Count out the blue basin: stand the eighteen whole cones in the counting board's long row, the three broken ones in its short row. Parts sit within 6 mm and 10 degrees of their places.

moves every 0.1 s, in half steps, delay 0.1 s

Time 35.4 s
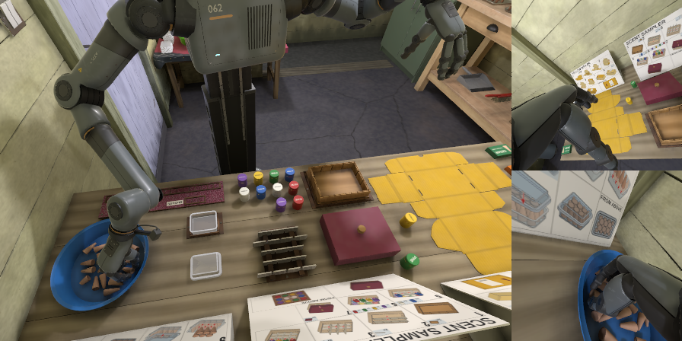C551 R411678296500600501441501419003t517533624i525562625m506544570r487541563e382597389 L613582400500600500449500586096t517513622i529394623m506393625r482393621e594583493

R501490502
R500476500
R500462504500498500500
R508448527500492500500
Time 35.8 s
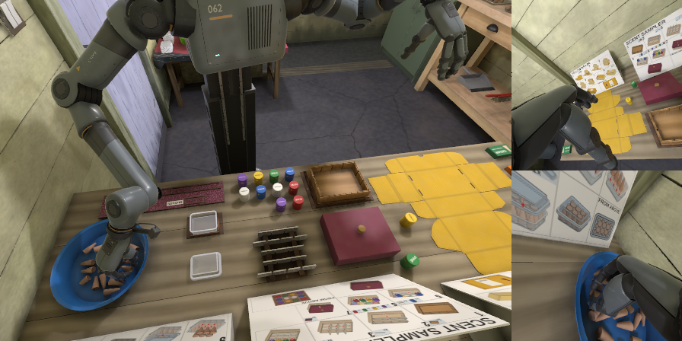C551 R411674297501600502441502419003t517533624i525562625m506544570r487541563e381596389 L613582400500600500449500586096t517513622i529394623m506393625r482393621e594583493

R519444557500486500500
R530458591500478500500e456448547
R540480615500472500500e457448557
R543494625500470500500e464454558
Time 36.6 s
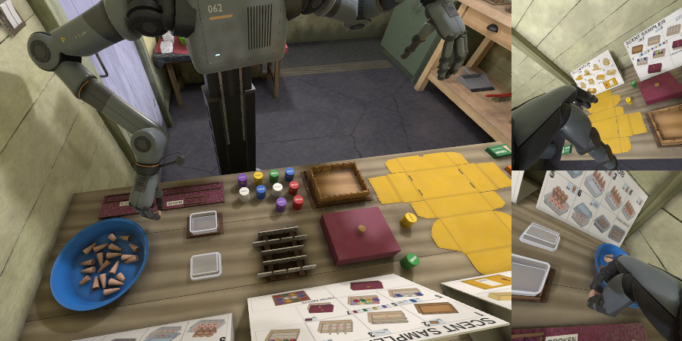C551 R426665339500600501475501403003t517533624i525562625m506544570r487541563e367578408 L613582400500600500449500586096t517513622i529394623m506393625r482393621e594583493

R523554562502484499500e508526531
R512552532e512530519
R504538509499498498500e509522507
R500520500e506512500
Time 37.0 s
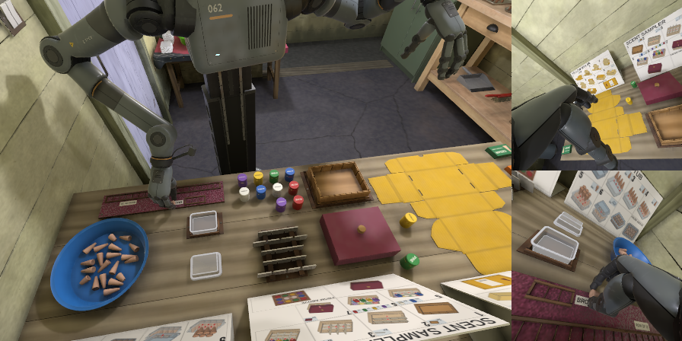C551 R431675350499600502484502401003t517533624i525562625m506544570r487541563e368582415 L613582400500600500449500586096t517513622i529394623m506393625r482393621e594583493

R499506498500500500500e502504499
hold
R500500500
Rt501503499i500497499r500500499
Rt500501500i500499500
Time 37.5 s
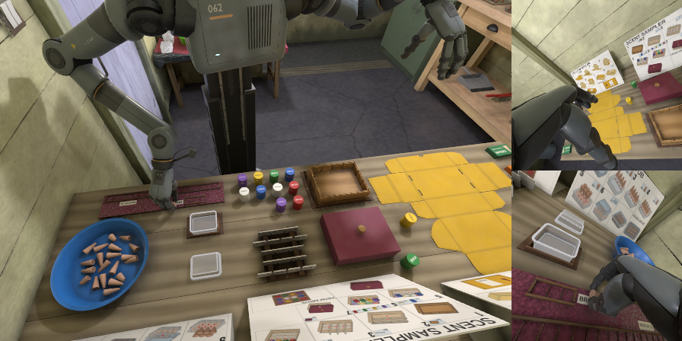C551 R431677350500600501485501401004t517532624i525561625m506544570r487541563e368584415 L613582400500600500449500586096t517513622i529394623m506393625r482393621e594583493

Rt500499500i500501500r500500501
Rt500499500i500502500r500500501
Rt500498500i500502500
Rt500497500i500503500
Ri500502500
Ri500501500m500500502r500500501
Rm500500503r500499502
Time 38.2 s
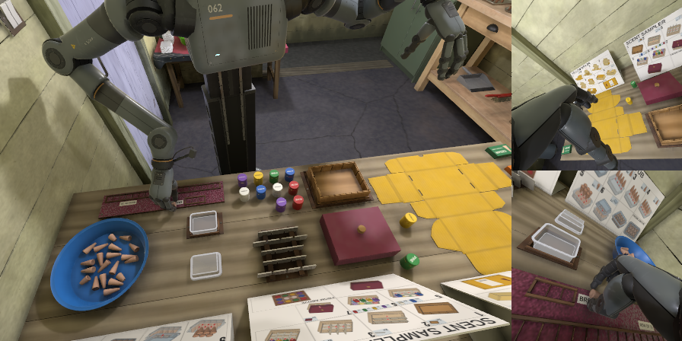C551 R431677350500600502484502401009t516528624i525565625m506544570r487541563e368584415 L613582400500600500449500586096t517513622i529394623m506393625r482393621e594583493

Ri500499500m500500504r500499503
hold
hold
R488500496514502480500
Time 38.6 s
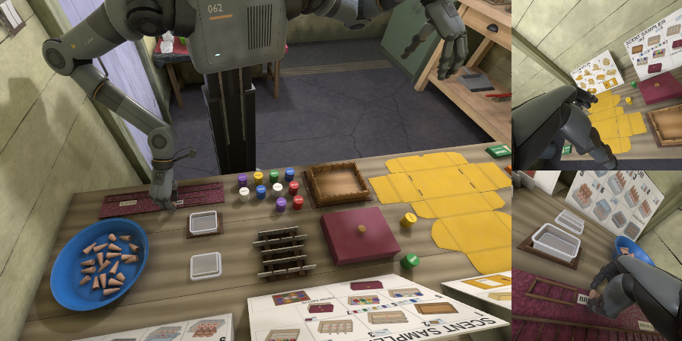C551 R431677350500600502484501401009t516528624i525564625m506544574r487540566e368584415 L613582400500600500449500586096t517513622i529394623m506393625r482393621e594583493

R478500493526504460500
R478500493526504460500
R485502493518504469500
R492502495509504484500
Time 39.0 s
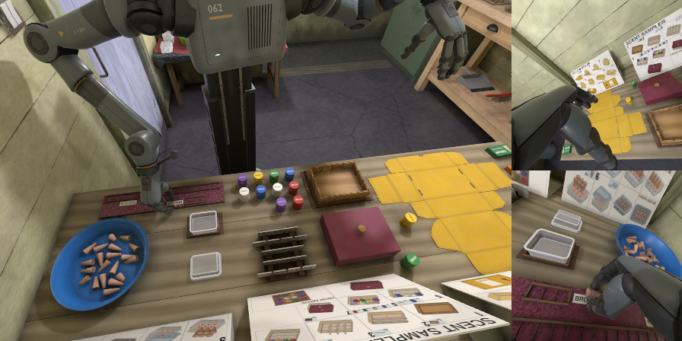C551 R428677350524596517485521403009t516528624i525564625m506544574r487540566e365574413 L613582400501600500449500586096t517513622i529394623m506393625r482393621e594583493

hold
R501498502500500500500
hold
hold
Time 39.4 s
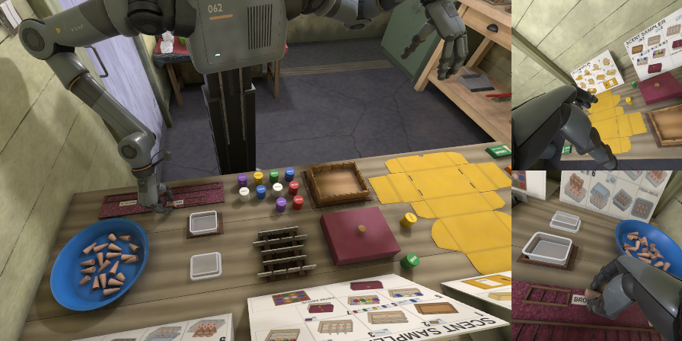C551 R427677349529594519485524404009t516528624i525564625m506544574r487540566e364571412 L613582400500600500449500586096t517513622i529394623m506393625r482393621e594583493

hold
R499504498
R501508497500496500500
R502510499500494500500
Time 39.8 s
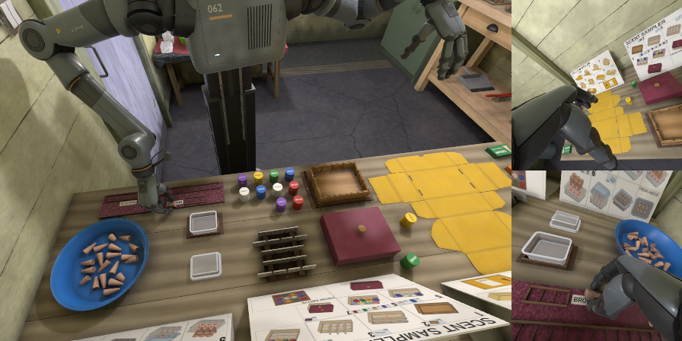C551 R427678349528594519485524404009t516528624i525564625m506544574r487540566e365571412 L613582400500600500449500586096t517513622i529394623m506393625r482393621e594583493

R502510499500494500500
R500500500500500500500
Rt501501500
hold
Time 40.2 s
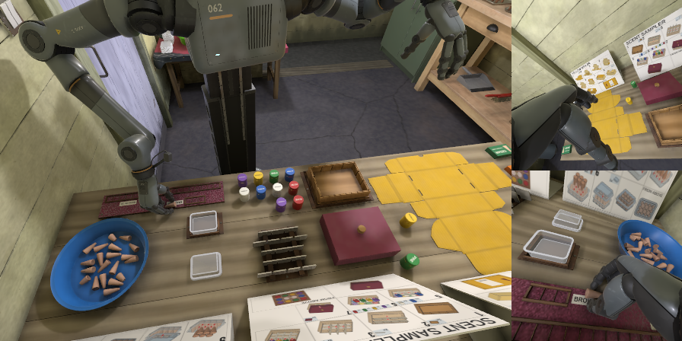C551 R427678349528594519487524404009t516528624i525564625m506544574r487540566e365572411 L613582400500600500449500586096t517513622i529394623m506393625r482393621e594583493

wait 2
Rt501501499
Rt501504500i500497500
R502498499500498500500t500506500i499494500
R504498499500494500500t500505500i500494500
R504498499t500506500i500493500
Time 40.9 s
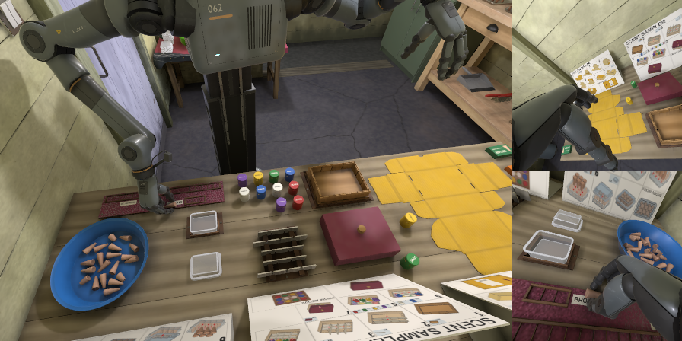C551 R428678349528594519487524404005t517531624i525561625m506544574r487540566e365572411 L613582400500600500449500586096t517513622i529394623m506393625r482393621e594583493

R500498500500498500500t500502499i500497499
Rt501504499i500495498m500500499r500500499
R500500500m500500497r500500497
Ri500497499
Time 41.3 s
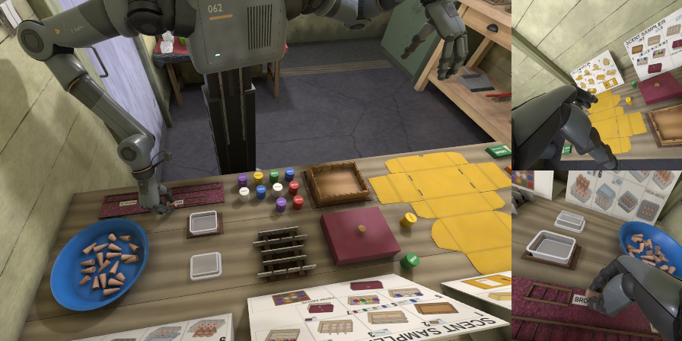C551 R428678349527594520490524403002t517532624i524558625m506544574r487540566e365571410 L613582400500600500449500586096t517513622i529394623m506393625r482393621e594583493

R500498500m500500497
R500494500
R500482500r500501499
R498468501
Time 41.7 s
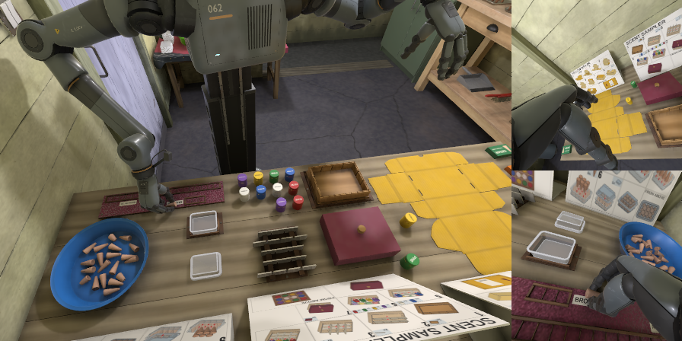C551 R428677349527594520490524403002t517533624i524558625m506544571r487540563e365571410 L613582400500600500449500586096t517513622i529394623m506393625r482393621e594583493

R484456502497496514500
R466448506491492531500
R450456510484488549500e496446489
R438474513478484560500e501478491
